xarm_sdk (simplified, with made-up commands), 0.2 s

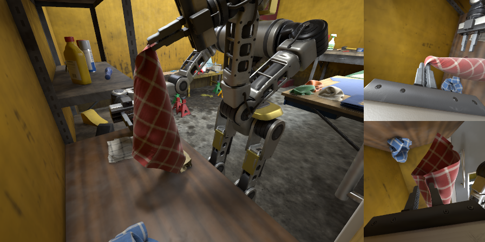R 566 45 1018, 2 99 -10, -100 2 0, 26. L 529 154 1250, 85 -31 -42, -44 -2 -90, 2. Base. Camera 685 517 1269, -46 -76 -46, -85 52 -2
right.set_servo_cartesian([565.7, 45.2, 1018.2, 178.5, 84.1, -92.5])
right.set_gripper_position(201)
left.set_servo_cartesian([529.4, 153.8, 1250.1, -114.9, -9.0, -106.1])
left.set_gripper_position(19)
base.move(0.0, 0.0, 0.0)

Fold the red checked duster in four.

right.set_servo_cartesian([565.6, 48.2, 1017.4, 178.1, 84.1, -92.4])
left.set_servo_cartesian([529.1, 153.4, 1250.2, -114.9, -9.1, -106.1])
left.set_gripper_position(0)
base.move(0.1, 0.0, 0.0)
